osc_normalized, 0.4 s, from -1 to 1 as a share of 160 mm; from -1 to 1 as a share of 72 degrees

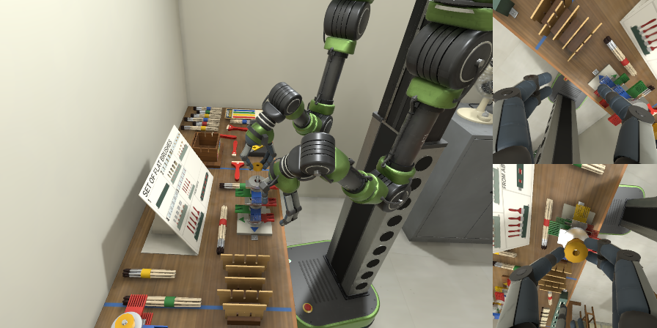R 427 18 267, 1 -1 -100, -99 -15 0, 27, tips 0 -22 145, 12 22 146, -12 22 146. L 426 222 263, 9 -1 -100, 43 -90 5, 69, tips 0 43 145, 12 -42 147, -12 -42 147. Base. Camera 640 737 808, -19 -79 -59, -98 21 4

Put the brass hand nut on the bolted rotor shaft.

[-0.020, 0.067, -0.016, 0.000, 0.004, 0.042, 0.81, 0.000, 0.000, 0.000, 0.000, 0.000, 0.000, 0.000, 0.000, 0.000, 0.000, 0.002, -0.001, 0.000, 0.000, 0.000, -0.10, 0.000, 0.000, 0.000, 0.000, 0.000, 0.000, 0.000, 0.000, 0.000, 0.000, 0.000, 0.000]
